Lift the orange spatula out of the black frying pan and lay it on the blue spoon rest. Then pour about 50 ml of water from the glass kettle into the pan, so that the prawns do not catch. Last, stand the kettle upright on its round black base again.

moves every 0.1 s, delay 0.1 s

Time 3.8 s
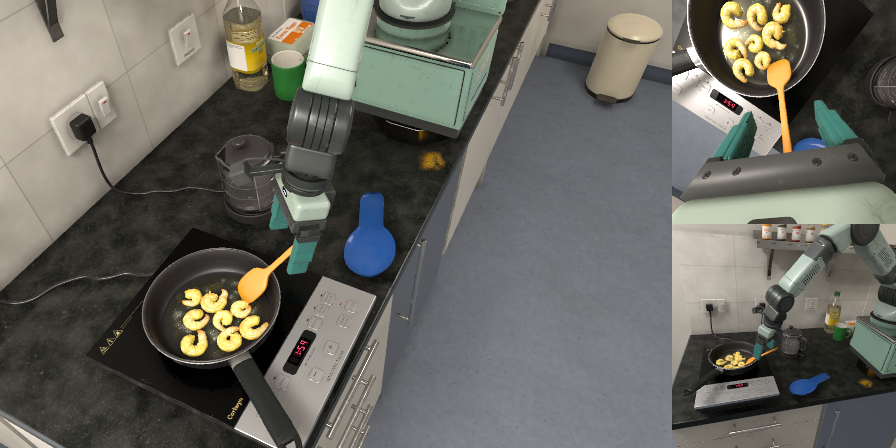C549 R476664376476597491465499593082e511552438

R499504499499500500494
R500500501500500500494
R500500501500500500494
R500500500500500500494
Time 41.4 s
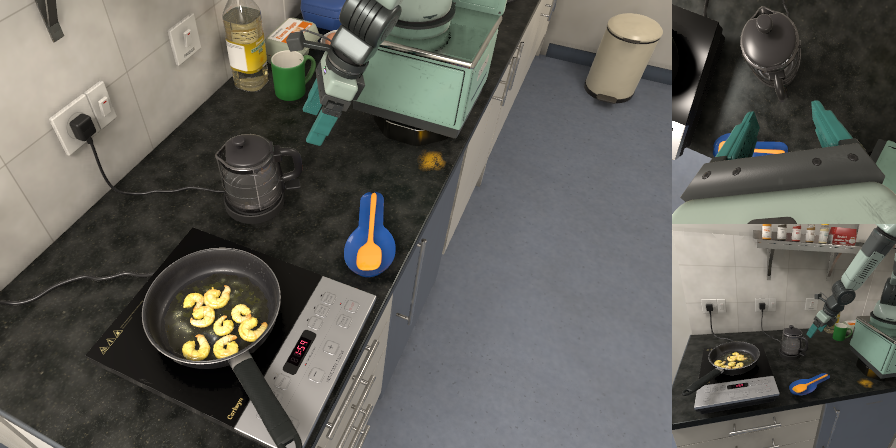C549 R484657442458591498489497599075e547532454

hold
hold
hold
hold
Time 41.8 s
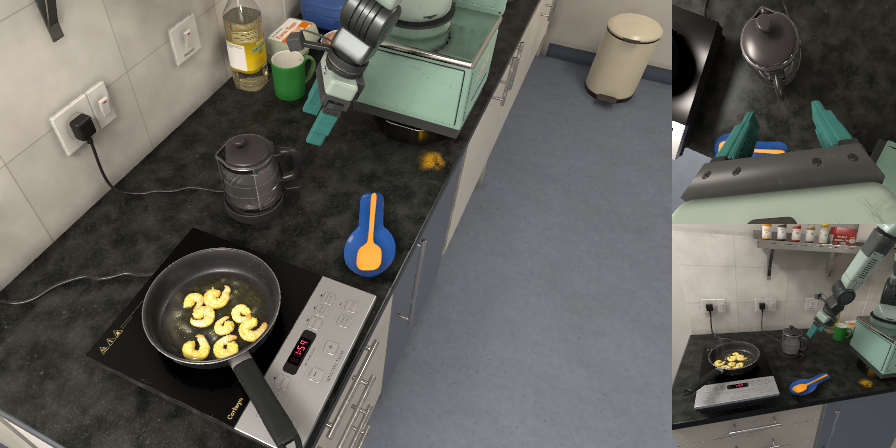C549 R484657442458591498489497599075e547532454

hold
hold
hold
hold
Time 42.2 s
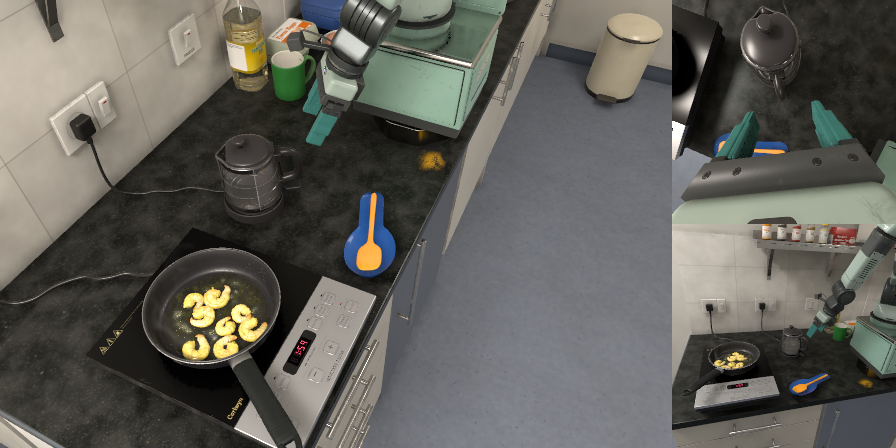C549 R484657442458591498489497599075e547532454

hold
hold
hold
hold
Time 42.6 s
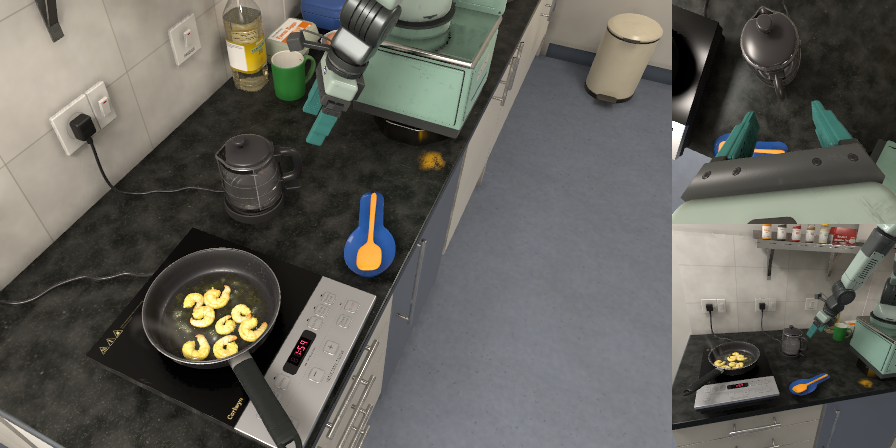C549 R484657442458591498489497599075e547532454

hold
hold
hold
hold
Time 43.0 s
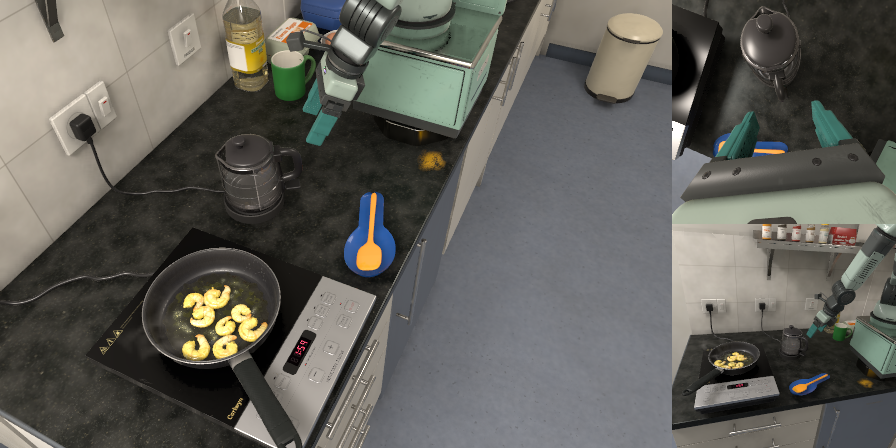C549 R484657442458591498489497599075e547532454

done
